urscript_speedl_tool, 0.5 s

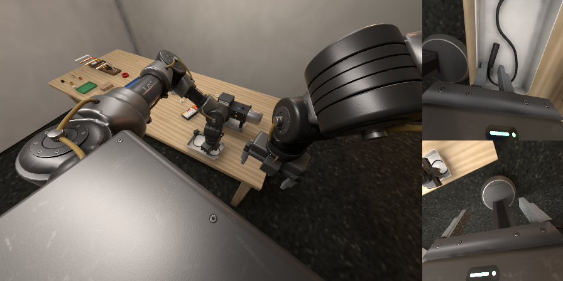R 145 369 152, 0 100 0, 80 0 -60, 110. L -8 688 405, -8 99 7, 61 0 79, 23. Camera 714, 0 82 57, 100 0 0

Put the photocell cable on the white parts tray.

speedl(in_tool([0.000, 0.000, 0.000, 0.00, 0.00, 0.00]), a=5) # right
rq_move(0) # right
speedl(in_tool([0.020, 0.001, -0.174, 0.00, -0.01, 0.00]), a=5) # left
rq_move(114) # left
